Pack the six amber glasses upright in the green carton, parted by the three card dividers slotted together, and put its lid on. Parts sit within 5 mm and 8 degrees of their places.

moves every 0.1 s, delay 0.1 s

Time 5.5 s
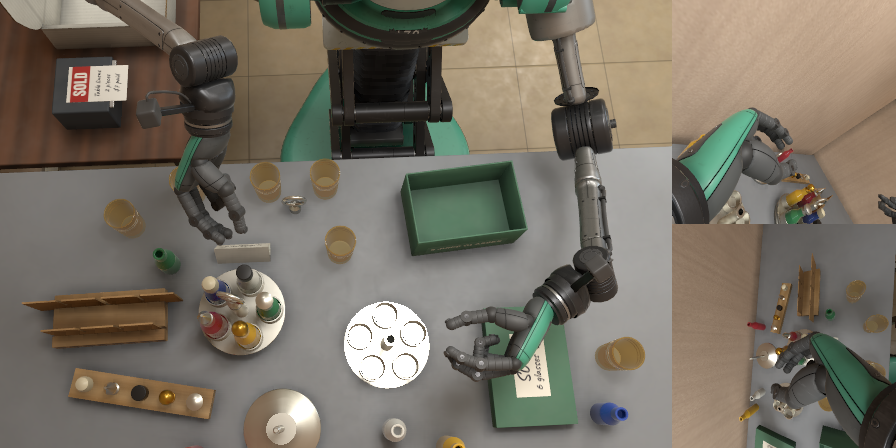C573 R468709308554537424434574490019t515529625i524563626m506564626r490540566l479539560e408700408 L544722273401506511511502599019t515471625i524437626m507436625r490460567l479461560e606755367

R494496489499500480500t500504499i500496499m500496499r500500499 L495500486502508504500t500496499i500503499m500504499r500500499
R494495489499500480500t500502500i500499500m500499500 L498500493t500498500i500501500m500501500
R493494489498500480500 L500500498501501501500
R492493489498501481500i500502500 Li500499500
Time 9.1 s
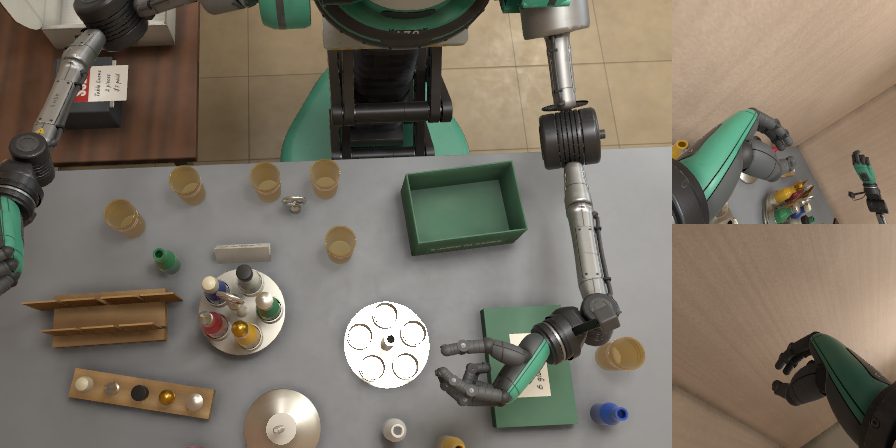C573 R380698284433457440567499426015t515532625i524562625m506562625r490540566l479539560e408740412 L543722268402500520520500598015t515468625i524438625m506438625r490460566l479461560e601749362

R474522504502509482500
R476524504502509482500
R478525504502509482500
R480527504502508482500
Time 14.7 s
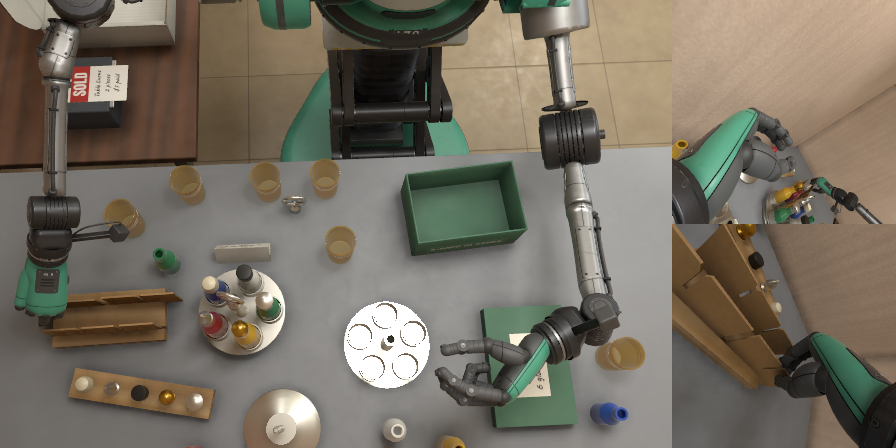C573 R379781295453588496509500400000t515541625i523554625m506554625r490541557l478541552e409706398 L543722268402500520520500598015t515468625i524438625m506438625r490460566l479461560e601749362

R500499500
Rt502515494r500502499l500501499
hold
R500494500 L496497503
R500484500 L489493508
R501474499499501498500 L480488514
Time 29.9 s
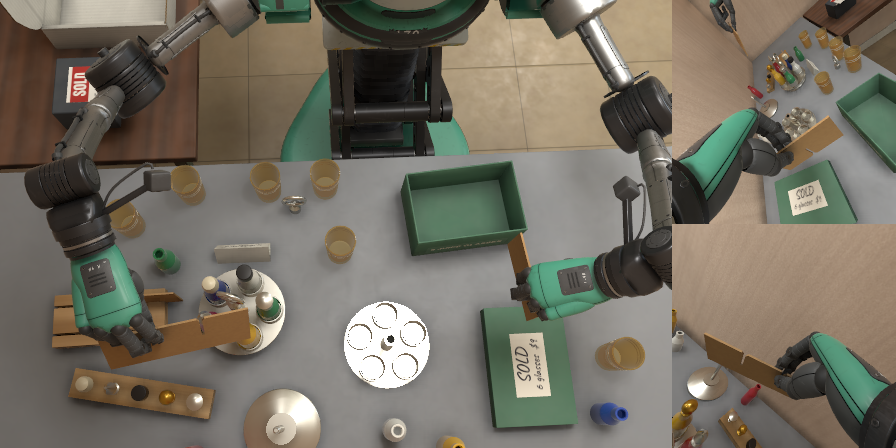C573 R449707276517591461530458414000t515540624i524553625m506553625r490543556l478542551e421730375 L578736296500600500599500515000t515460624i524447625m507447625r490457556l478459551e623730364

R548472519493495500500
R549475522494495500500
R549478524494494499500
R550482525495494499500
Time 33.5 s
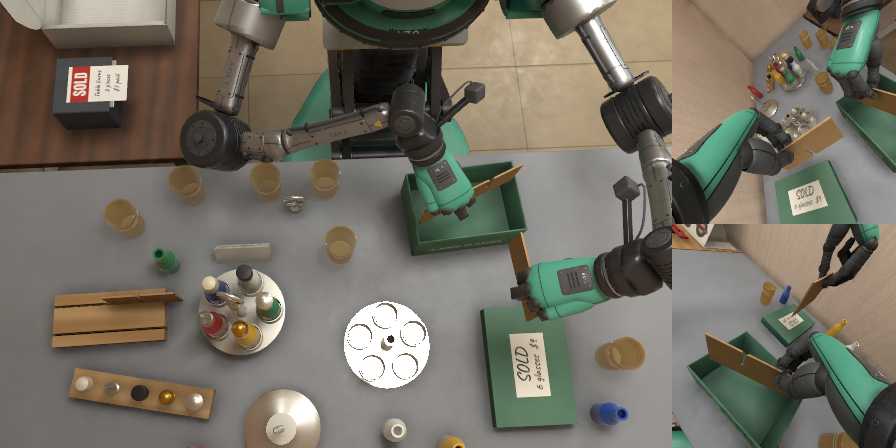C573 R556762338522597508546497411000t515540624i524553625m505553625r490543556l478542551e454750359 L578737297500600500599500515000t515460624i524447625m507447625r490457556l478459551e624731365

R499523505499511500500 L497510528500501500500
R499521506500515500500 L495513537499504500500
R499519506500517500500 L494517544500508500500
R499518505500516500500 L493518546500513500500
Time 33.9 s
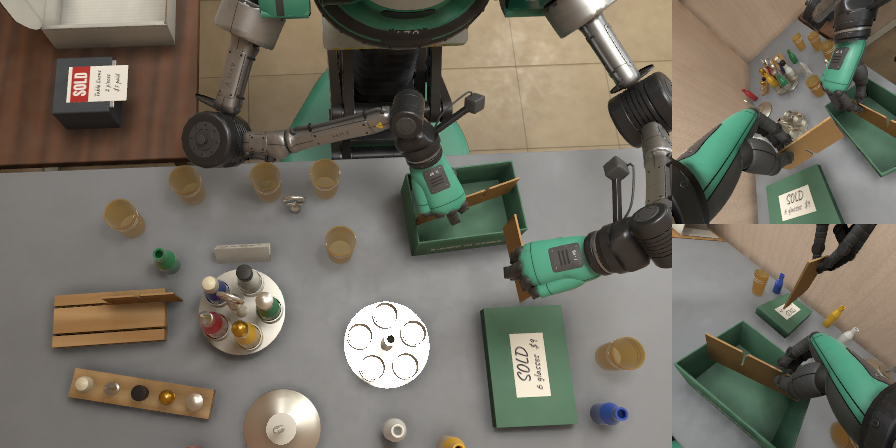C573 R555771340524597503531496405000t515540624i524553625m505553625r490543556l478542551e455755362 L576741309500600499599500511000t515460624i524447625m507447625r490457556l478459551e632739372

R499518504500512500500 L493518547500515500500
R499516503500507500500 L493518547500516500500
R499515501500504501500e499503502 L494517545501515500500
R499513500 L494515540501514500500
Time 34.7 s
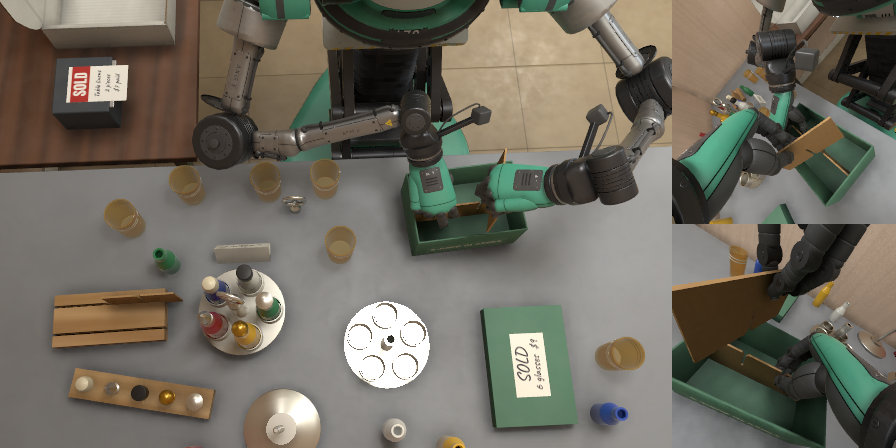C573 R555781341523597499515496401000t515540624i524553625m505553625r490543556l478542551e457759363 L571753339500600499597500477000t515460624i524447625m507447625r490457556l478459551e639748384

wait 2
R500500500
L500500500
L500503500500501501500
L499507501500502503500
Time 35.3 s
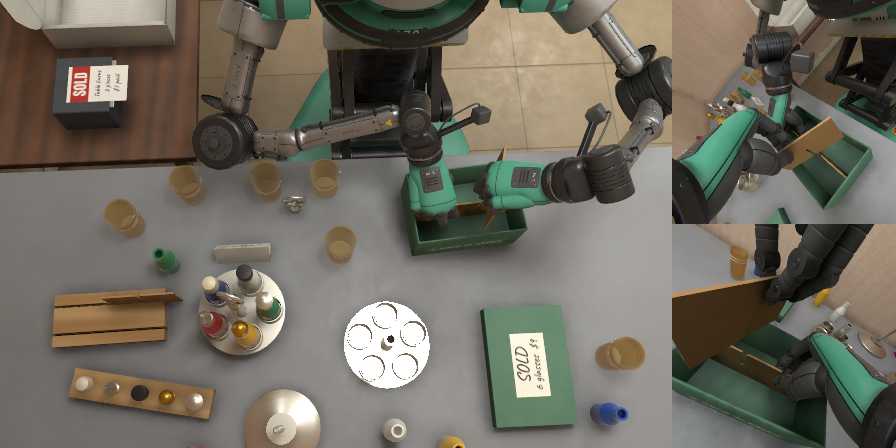C573 R554781341523597499515496401000t515540624i524553625m505553625r490543556l478542551e457759363 L571754339500600500597500477000t515460624i524447625m507447625r490457556l478459551e639749384

L498509501500502503500
L498509501500501503500e503502505
L498511500
L500513500
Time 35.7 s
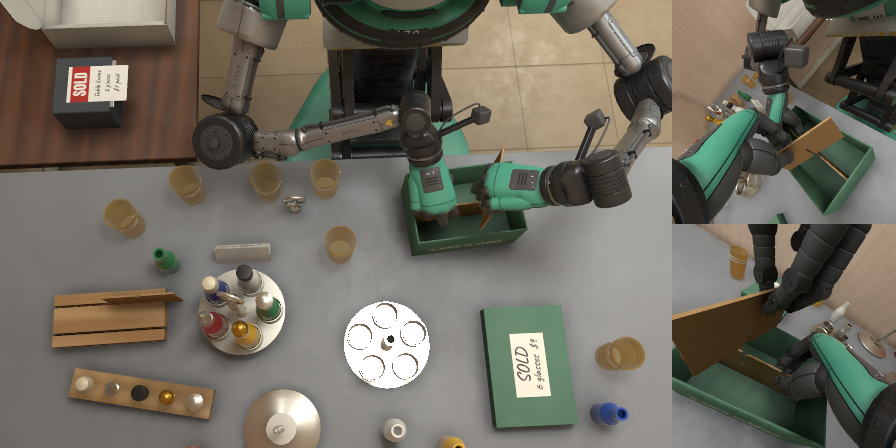C573 R554781341523597499515496401000t515540624i524553625m505553625r490543556l478542551e457759363 L570757340496600500597504475000t515460624i524447625m507447625r490457556l478459551e640750386

L501513500500494500500
L503512500500487500500
L504511500500483500500
L505511500500482500500
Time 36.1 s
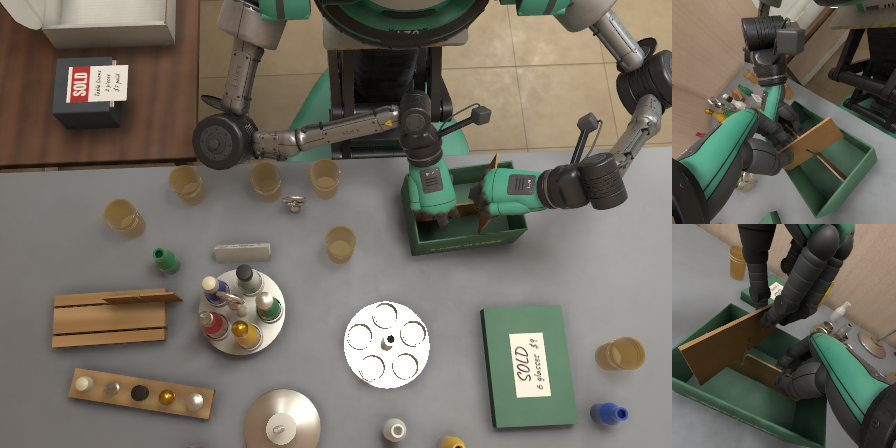C573 R554781341523597499515496401000t515540624i524553625m505553625r490543556l478542551e457759363 L570763339496600500599504486000t515460624i524447625m507447625r490457556l478459551e643751392

L504509500500485500500
Rt501511496i499494498m500495498 L503508500500488500500
Rt500504499i500498499m500498499 L502508500500490500500
Rt500499500i500501500m500501500 L502510500500492500500
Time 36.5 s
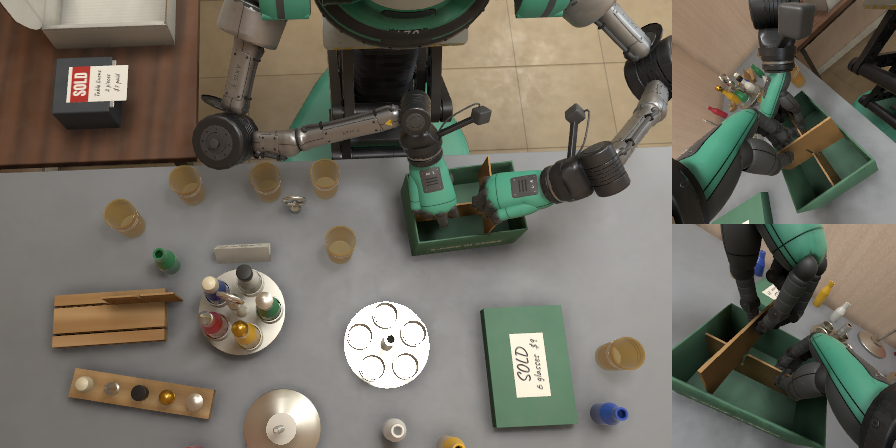C573 R554781341523597499515496401000t515540624i524553625m506553625r490543556l478542551e457759363 L572767339496600499600504506000t515460624i524447625m507447625r490457556l478459551e647751398

Rt500499500i500501500m500501500 L501514500499495500500
Rt500498500i499502500m500502500 L500517500
Rt500498500i500502500m500502500 L500518500500499500500
Rt500494500i500506500m500506500r500499501l500499501 L500517500
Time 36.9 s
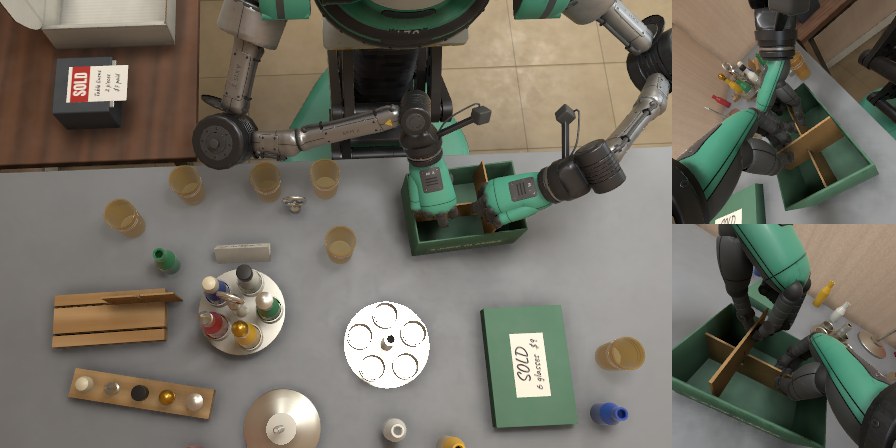C573 R554781341523597499515496401002t515538625i524555625m506555625r490543556l478542551e457759363 L572772339496600498599504512000t515460624i524447625m507447626r490457556l478459551e648753402

Ri500506500m500506500r500499502 L500517500
Rr500498506l501498505 L500516500
Rm501502500r500499504l501499504 L500515500
Rr501497504l501498504 L500513500t502490496i498506497m499506497
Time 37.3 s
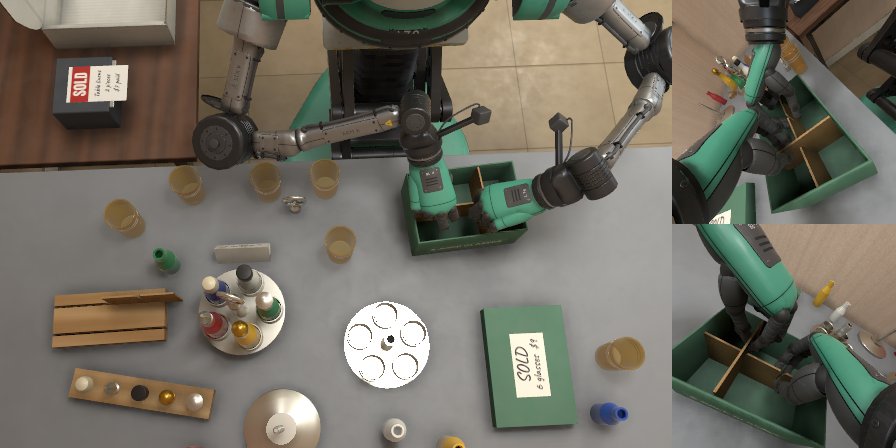C573 R554781341523597499515496401014t515532625i524561625m506561625r490541559l478540554e457759363 L572779339496600499599504513000t515460624i524447626m507447625r490457556l478459551e647754404

Rr500499505l501499504 L501508500t501496499i499502499m500502499
Rl501500504 Lt500501500i500499500m500499500
Lt500501500i500498500m500498500
Rr500500502 L500501500t500502500i500498500m500498500
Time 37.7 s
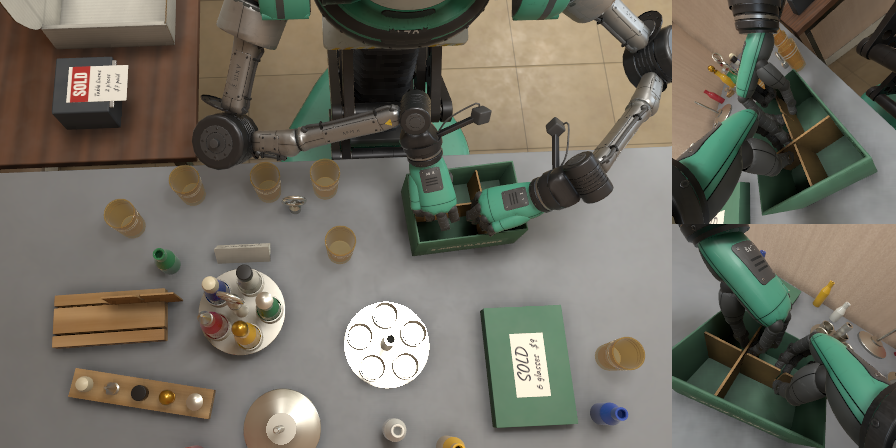C573 R554781341523597499515496401014t515532625i524562625m507561625r490540565l479539559e457759363 L572782339496600498599505513001t516461625i524445626m507446626r490457556l478459551e647755404

Rr500500501 Lt500502500i500498500m500498500
Lt500506500i500495500m500494500r500501501l500501501
Li500494500m500493500r500501502l501502503
Lm500495500r500502506l501502505
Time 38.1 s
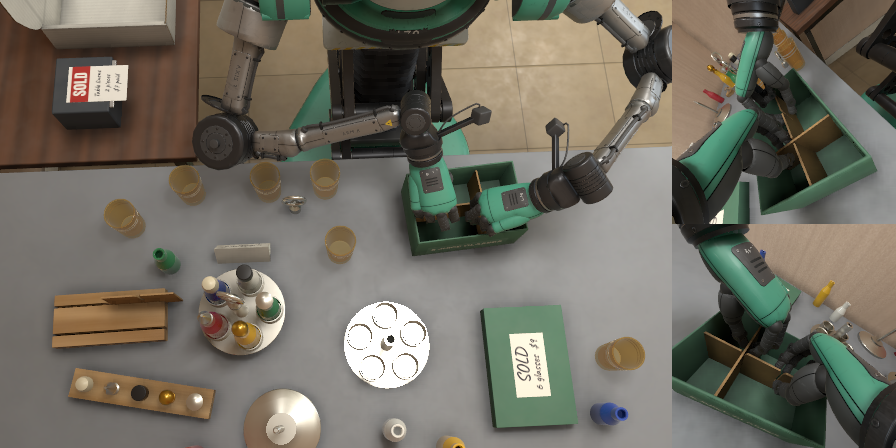C573 R555781341523597499515496401014t515532625i524562625m507561625r490540566l479539559e457759363 L572782339496600498599504513008t515465624i524442625m507442625r490458556l478459551e647755404

Lr500501504
Lr500503504
Lr500502503l500500502
Lr500501503
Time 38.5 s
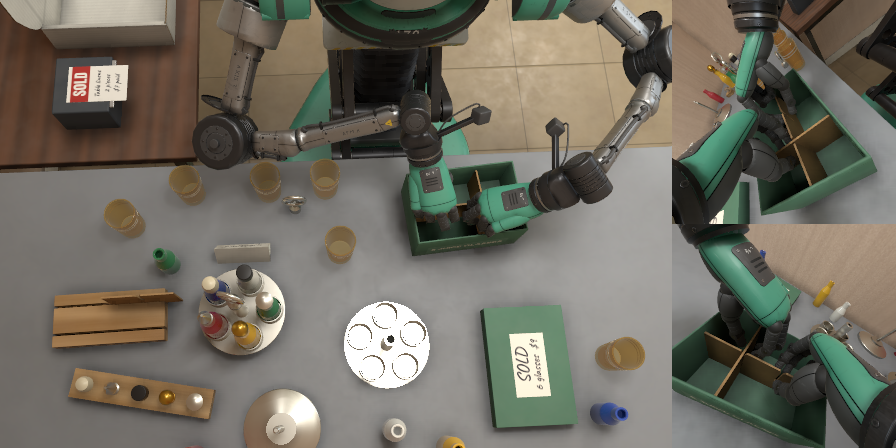C573 R555781341523597499515496401014t515532625i524562625m507561625r490540566l479539559e457759363 L572782339496600498599504513014t515468624i524438625m507438626r491460562l479461556e647755404

Ll500500502
Lr500500502l500500502
R500498500 Lr500500502
R500490500 Ll500500502
R499480499 Lr499499501
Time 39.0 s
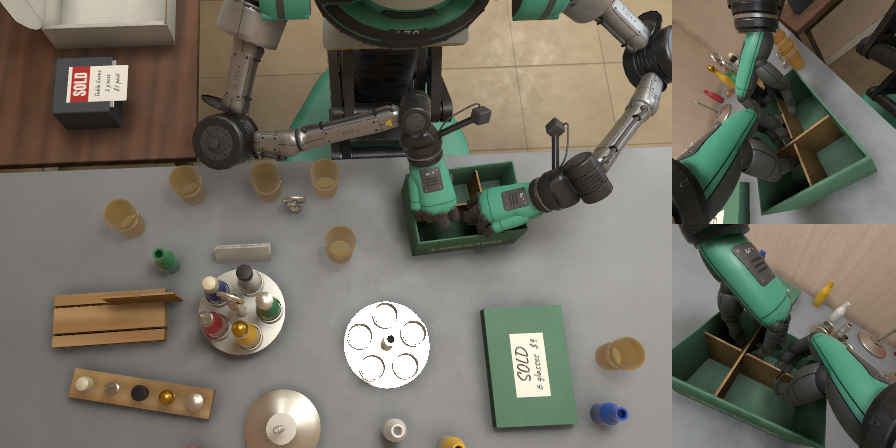C573 R554781341523597500515496401014t515532625i524562625m507561625r490540566l479539559e457759363 L572782339496600498599504513015t515468624i524438625m507438626r491461565l478461559e647755404

R497472495
R494468489500500501500 L500498500r500499500
R489463478500500502500 L500490500
R483460469500501503500e495476488 L500480500
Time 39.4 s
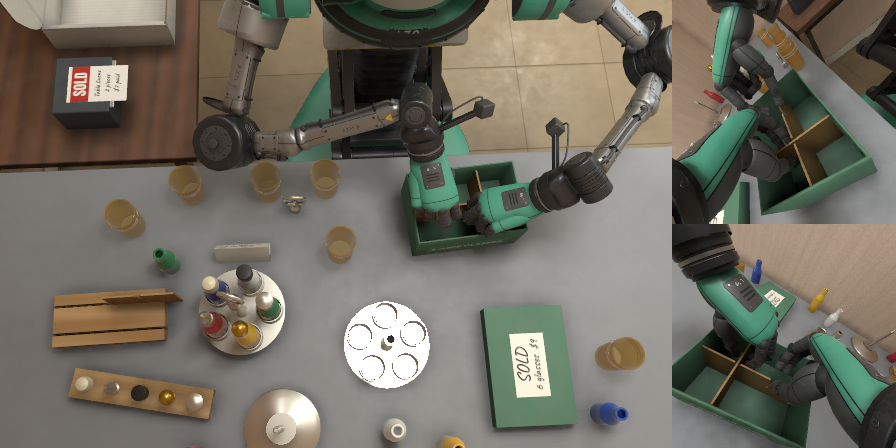C573 R553769338522597499515496401014t515532625i524562625m507561625r490540566l479539559e458754360 L572782339496600498599504513015t515468624i524438625m507438626r490460566l478461560e647754404

R477460465500501503500e491474490 L499473498502499502500
R473461464500501503500e488476493 L497471496505497504500
R469464464500501503500e486479496 L495471492508494507500
R466466465500501503500e484480498 L494473488511492510500
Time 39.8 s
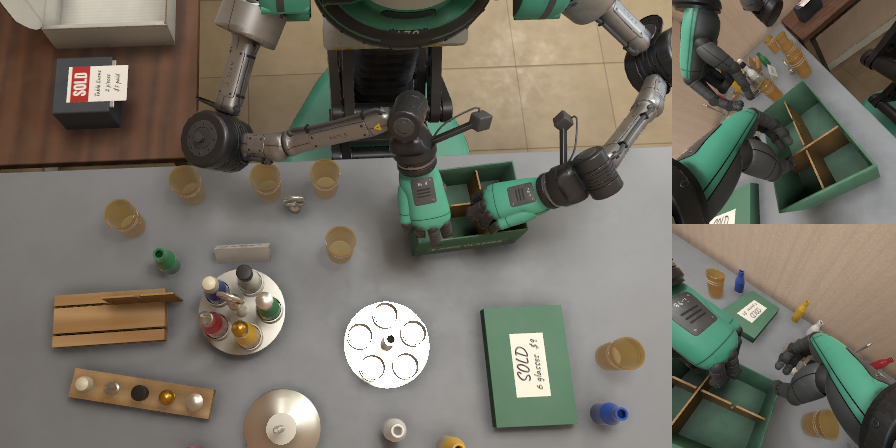C573 R543753324518598499514497401014t515532625i524562625m507561625r490540566l479539559e453744356 L571771338492600502598508516015t515468624i524438625m507438626r490460566l478461560e646753399

R462470466500501503500e482482501 L493474485513491511500
R459472467500501503500e481483503 L492474484513491511500
R456476469500501503500e480485506 L491474484513491511500
R454479471500501503500 L491475484513491512500
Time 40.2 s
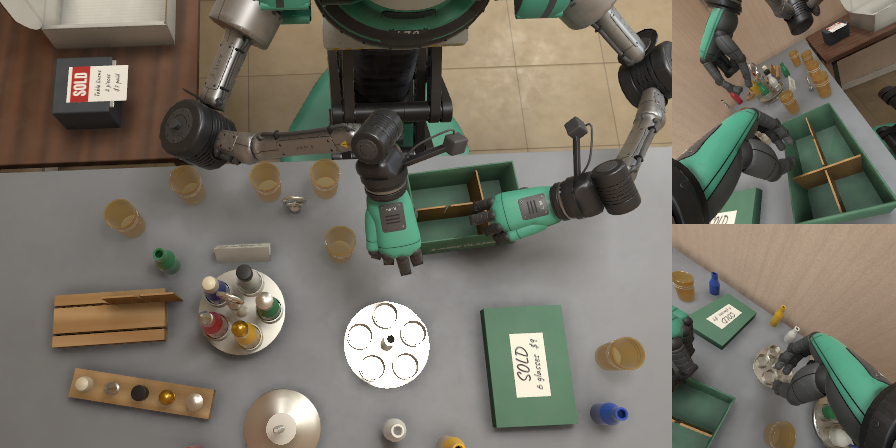C573 R528741310514599500513498401014t515532625i524562625m507561625r490540566l479539559e446737357 L568760333476595517594518530015t515468624i524438625m507438626r490460566l478461560e642754392

R451482473500501503500 L490475484513490512500
R450485474500501503500 L490476484513490511500
R448488476500501503500 L491476483513491511500
R447491477500502503500 L491476483513491511500
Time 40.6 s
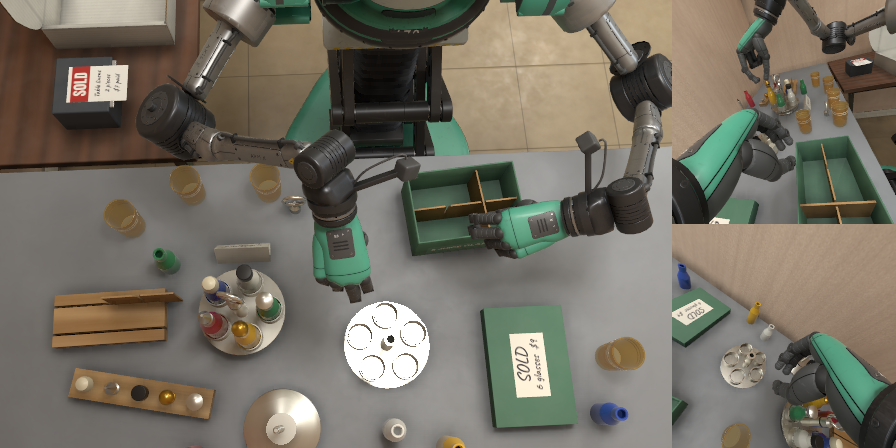C573 R508734298510599500512499401014t515532625i524562625m507561625r490540566l479539559e438733361 L563750326458586530585526547015t515468624i524438625m507438626r490460566l478461560e637754387

R445494479499502503500 L490477483513490511500
R445497481499501503500 L490477484513490512500
R444501484500501503500 L490477483513490512500
R443503486500501504500e480495517 L490477483513491511500
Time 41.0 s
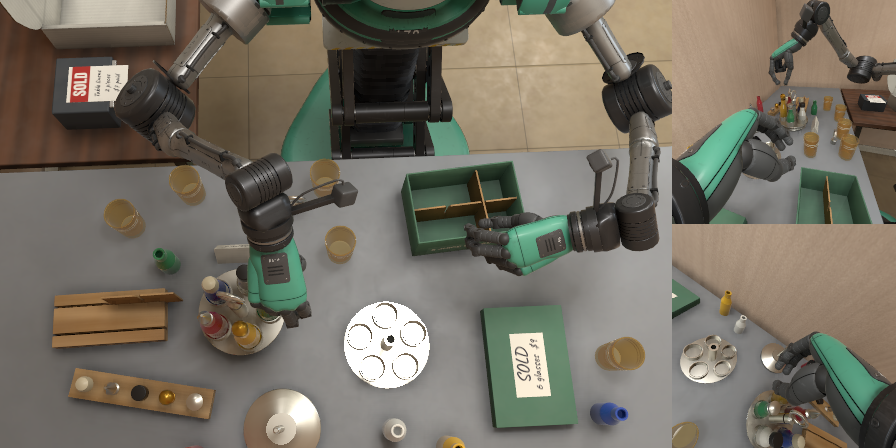C573 R485733290506600500511499401014t515532625i524562625m507561625r490540566l479539559e430732367 L559740319440571537573528562015t515468624i524438625m507438626r490460566l478461560e633754382

R443506489500501504500 L490477483513491511500
R443509491500501503500 L489478484512491511500
R444513494500501502500 L489478484512490511500
R444516496500501502500 L489478484513490511500e495498495
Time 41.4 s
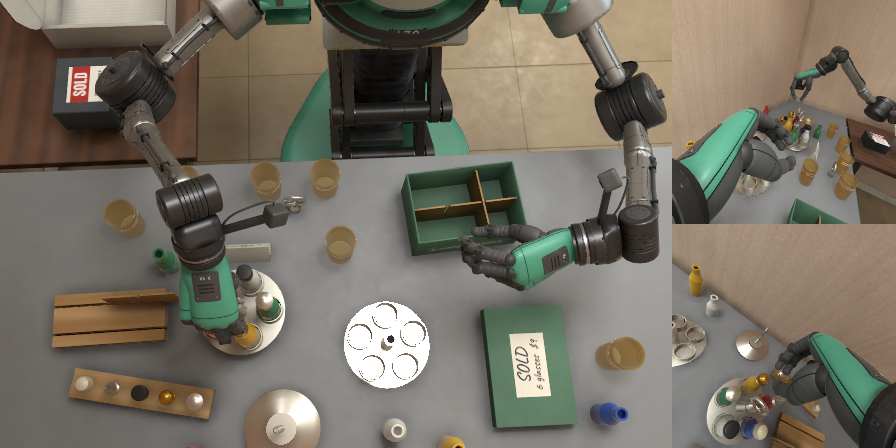C573 R462736285502600500509500400014t515532625i524562625m507561625r490540566l479539559e422731374 L554730312426554540560526576015t515468624i524438625m507438626r490460566l478461560e630754379

R445519500 L490477483513490512500e496498495
R446522503 L489478483513490512500
R448527507 L489479484513491511500
R451530511 L489478484513491511500
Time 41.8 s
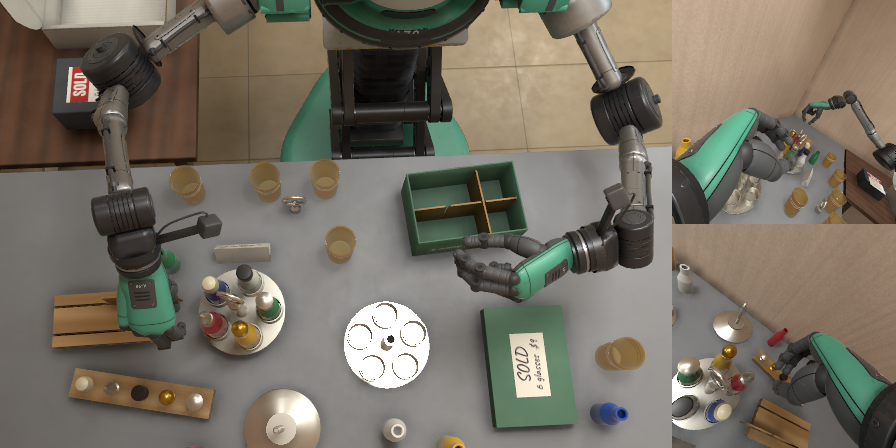C573 R439744284500600500509500400014t515532625i524562625m507561625r490540566l479539559e415732384 L549720305413533536544520588015t515468624i524438625m507438626r490460566l478461560e627753376

R455534516 L489478485513490511500
R460537520 L489479485513490511500
R466538523 L489479486512491511500
R473536523 L490481487511491511500
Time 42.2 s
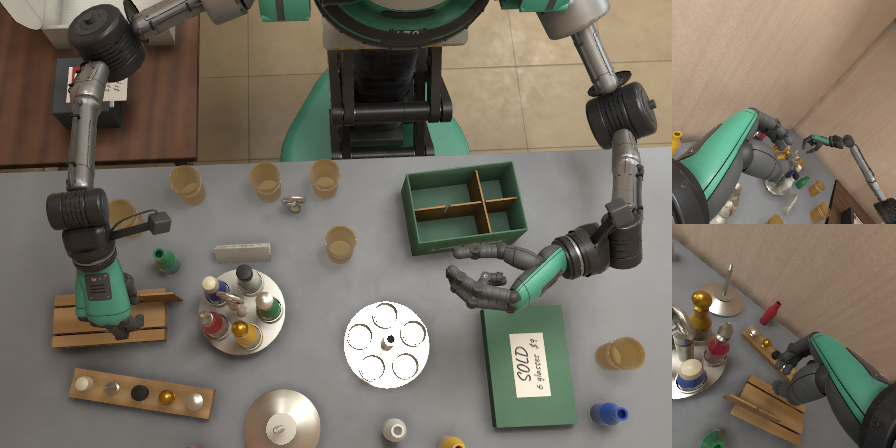C573 R421759291500600500509500400014t515532625i524562625m507561625r490540566l479539559e408729398 L544711298405513529530509595015t515468624i524438625m507438626r490460566l478461560e625752374

R481529519 L492485490509493508500
R488520514 L495490494506495505500
R494510508 L498494497503498503500
R498503503 L500499499501499501500
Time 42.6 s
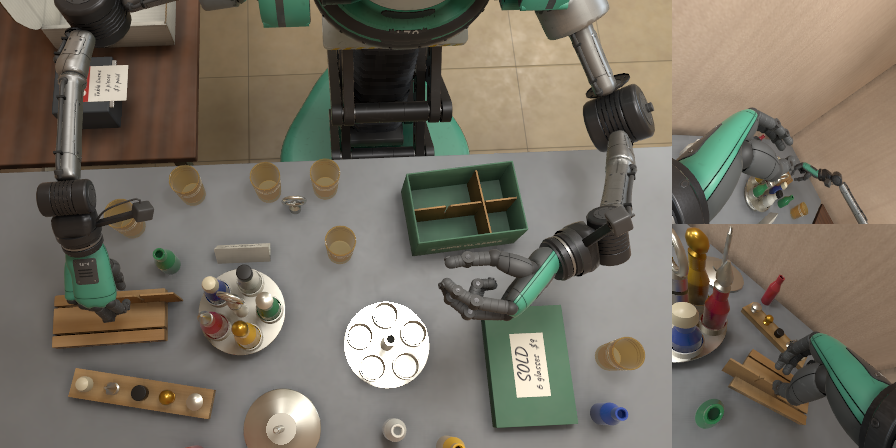C573 R414769298500600500509500400014t515532625i524562625m507561625r490540566l479539559e406724406 L541705294402500521521501598015t515468624i524438625m507438626r490460566l478461560e624751373

hold
hold
R499507499
R499514498
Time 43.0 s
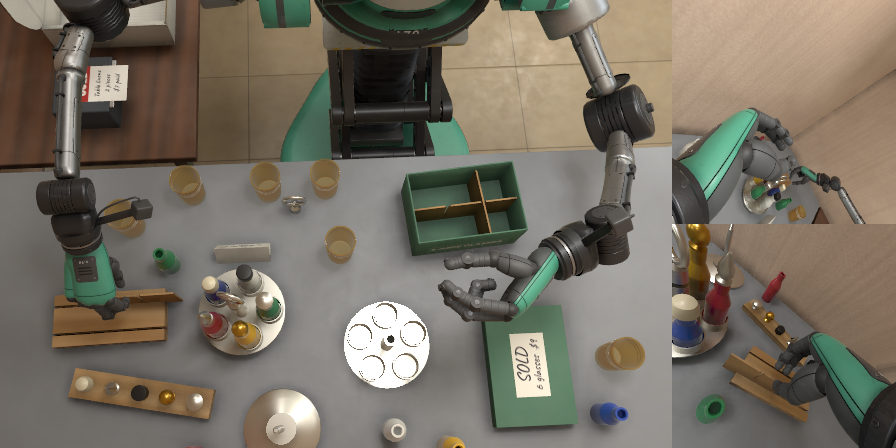C573 R414770298500600500509500400014t515532625i524562625m507561625r490540566l479539559e406724406 L541705294402500521521500598015t515468624i524438625m507438626r490460566l478461560e624751373

R499520498
R499520498
R499518500
R500514500
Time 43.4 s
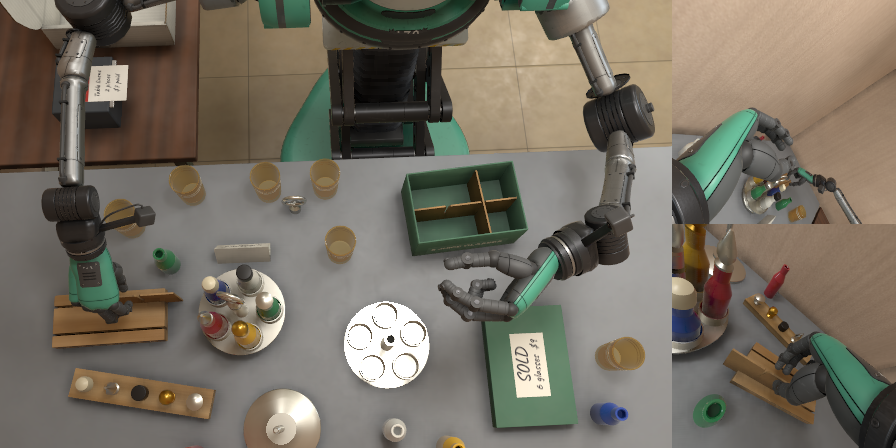C573 R413778297500600500509500400014t515532625i524562625m507561625r490540566l479539559e406726405 L541705294402500521521500598015t515468624i524438625m507438626r490460566l478461560e624751373

R500508500
hold
hold
Rt500503500i500497500m500497500
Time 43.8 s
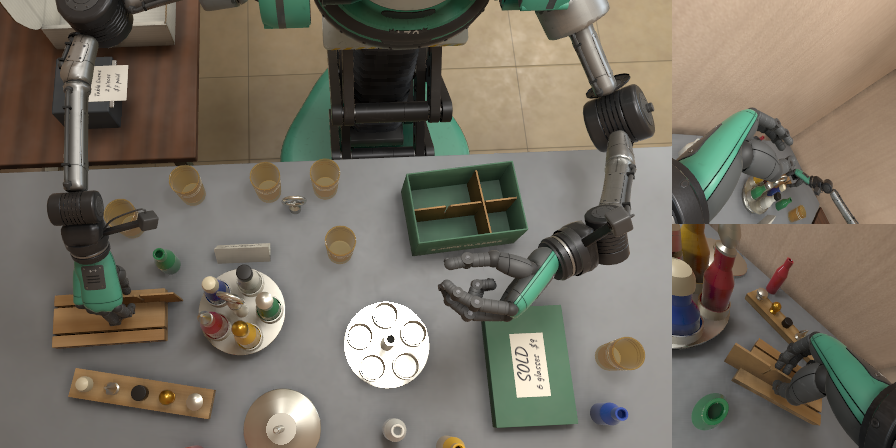C573 R413781297500600500509500400014t515532625i524562625m507561625r490540566l479539559e406727405 L541705294402500521521500598015t515468624i524438625m507438626r490460566l478461560e624751373

Rt500506500i500495500m500495500
Ri500495500m500495500
Rt500505500i500494500m500495500
Rt500505500i500494500m500495500
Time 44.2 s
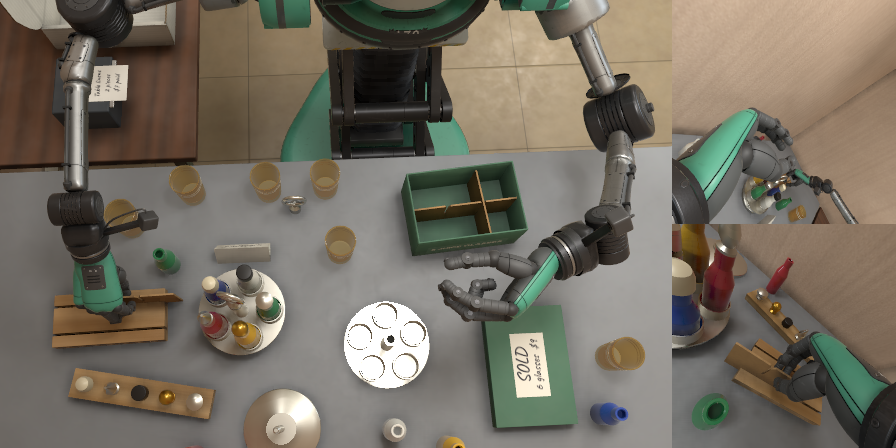C573 R413781297500600500509500400003t515538625i524556626m507556625r490540566l479539559e406727405 L541705294402500521521500598015t515468624i524438625m507438626r490460566l478461560e624751373

Rt500505500i500494500m500495500
Rt501504498i499498499m500499499
Rt501510496i499497498m499497498r500501498l500500498
Rt502515493i498495496m499495496r500500497
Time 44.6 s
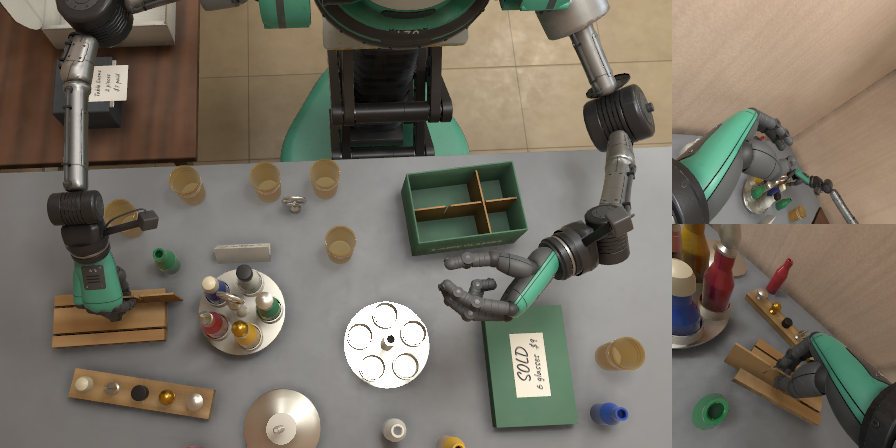C573 R413781297500600500509500400000t515539624i524554626m507554625r490540566l479539559e406727405 L541705294402500521521500598015t515468624i524438625m507438626r490460566l478461560e624751373

Rl501500497
Rt502514495i498493497m500493497r500500497
Rt501513496r500500497l501501498
Rl500500498
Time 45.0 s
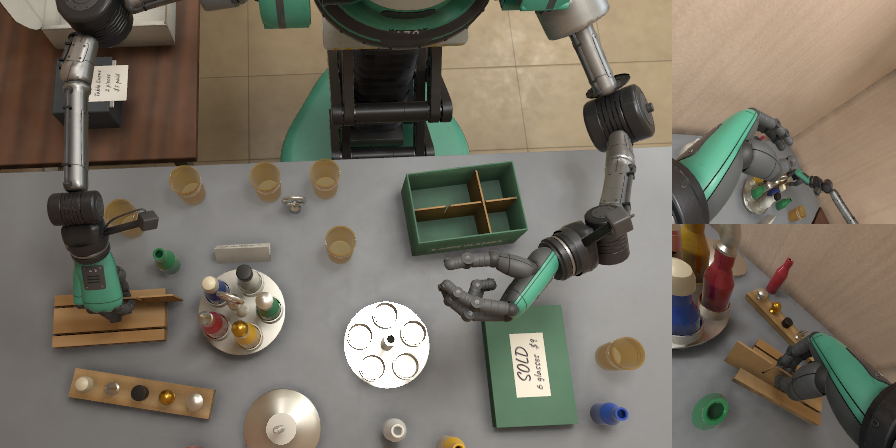C573 R413781297500600500509500400000t515541624i523554625m507554625r490540562l479540556e406727405 L541705294402500521521500598015t515468624i524438625m507438626r490460566l478461560e624751373

Rr500500497l500500498
hold
R500498501r500501497l500501498 L499499501
R500490500 L492499503
R500480500 L484499505
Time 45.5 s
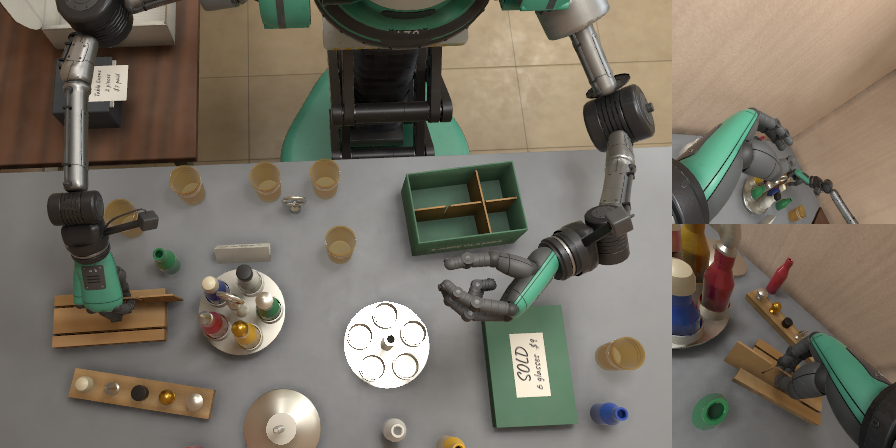C573 R413780297500600500509500400000t515541624i523554625m507554625r490540559l479540553e406727405 L541705294402500520520500598015t515468624i524438625m507438626r490460566l478461560e624751373

R499471500499501500500m499493496r500501498l500501498 L475500508
R497465499499503500500 L470499509
R493457497497507498500 L472499508
R491451495496510495500i499493498r500501499 L480499505
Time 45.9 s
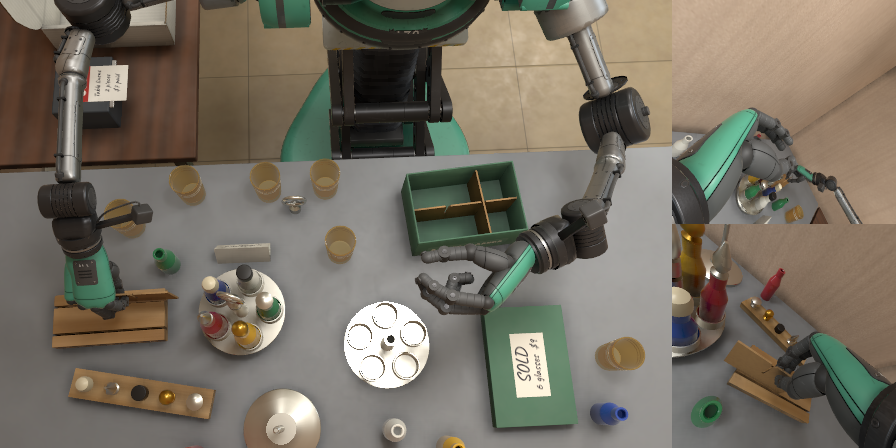C573 R412768297501600499506499400000t515541624i523554625m507554625r490541557l478541551e406724405 L531705297402500521521500598015t515468624i524438625m507438626r490460566l478461560e621751371

R491446496494513492500 L490500502
R495445496493514490500
R501449497493513489500
R507455497493512488500
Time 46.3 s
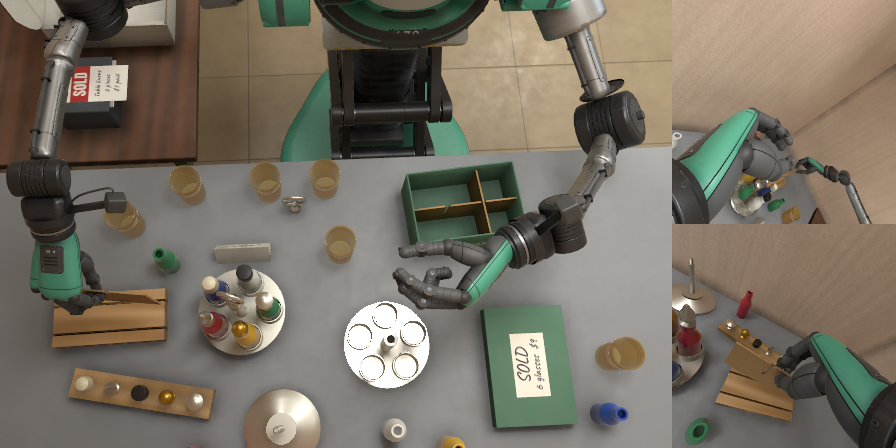C573 R410747294511599489487491401000t515540624i524554625m507554625r490542556l478541551e406721406 L527704298402500521521500598015t515468624i524438625m507438626r490460566l478461560e620751370

R513463496492511486500
R517468495492510485500
R524474494492508484500
R529478493492506483500
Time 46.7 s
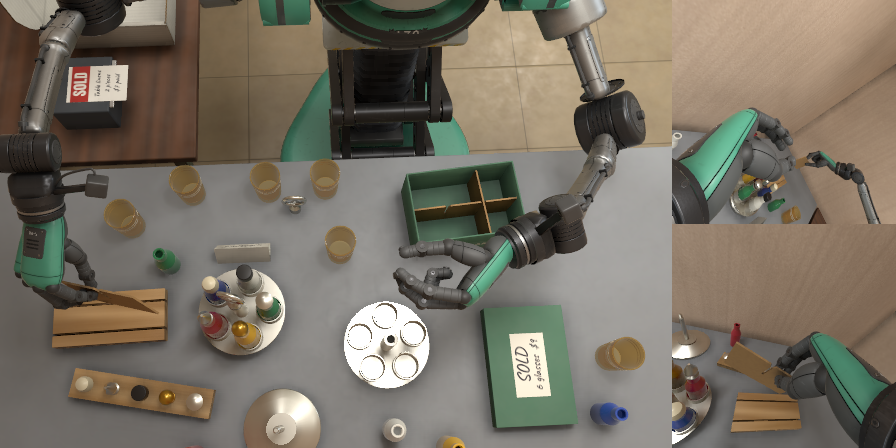C573 R416732292528593476470485406000t515540624i524554625m507554625r490542556l478541551e405720407 L527705298402500521521500598015t515468624i524438625m507438626r490460566l478461560e620751370

R534483492492504482500
R537485492492503482500
R540488493493502482500
R543489494493500482500
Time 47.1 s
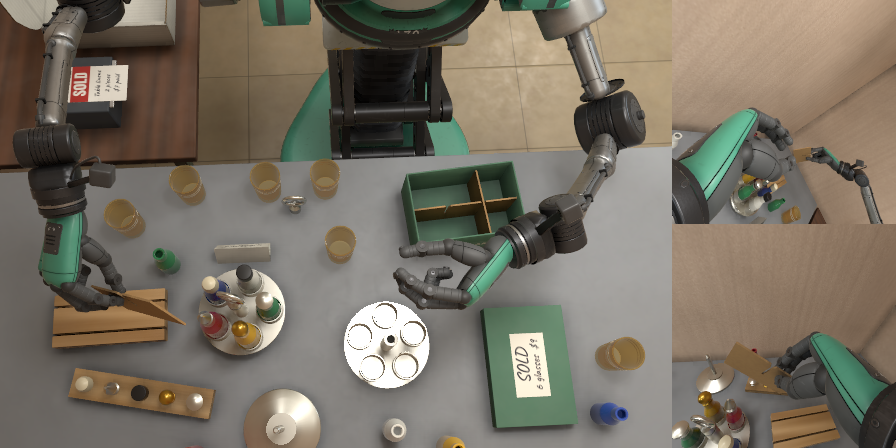C573 R431724289548580465461484410000t515540624i524554625m507554625r490542556l478541551e405719407 L527705298402500521521500598015t515468624i524438625m507438626r490460566l478461560e620751370

R546490496493499481500
R548491498494498481500e499499499
R548491501495497481500
R549489503495495481500
